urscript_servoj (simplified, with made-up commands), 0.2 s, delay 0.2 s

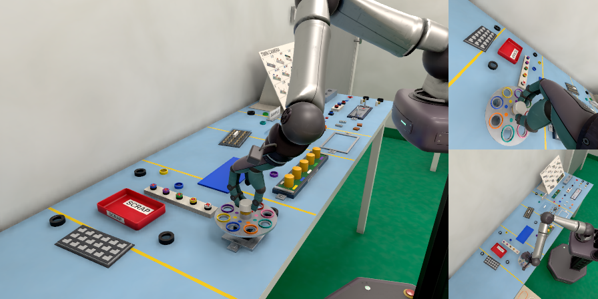R joints -9 69 53 93 81 -77 -47, 503 289 90, 0 0 -100, 85 -53 0, 21, tips 13 27 124, 24 64 125, 6 62 125, -11 43 56, -22 42 51. Torso joints 759. Base. Camera 420 962 517, 18 -90 -41, -98 -19 0
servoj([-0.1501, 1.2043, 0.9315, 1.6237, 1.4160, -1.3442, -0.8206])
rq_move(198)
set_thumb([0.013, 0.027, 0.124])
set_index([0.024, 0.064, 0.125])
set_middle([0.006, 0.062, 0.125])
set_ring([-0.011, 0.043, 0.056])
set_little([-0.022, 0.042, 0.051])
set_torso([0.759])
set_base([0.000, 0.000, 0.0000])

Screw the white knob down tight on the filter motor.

servoj([-0.3103, 1.3881, 0.9740, 1.0664, 1.9023, -1.7900, -0.2234])
rq_move(238)
set_thumb([0.020, 0.046, 0.118])
set_index([0.022, 0.055, 0.122])
set_middle([0.006, 0.055, 0.122])
set_ring([-0.011, 0.043, 0.055])
set_little([-0.021, 0.042, 0.051])
set_torso([0.758])
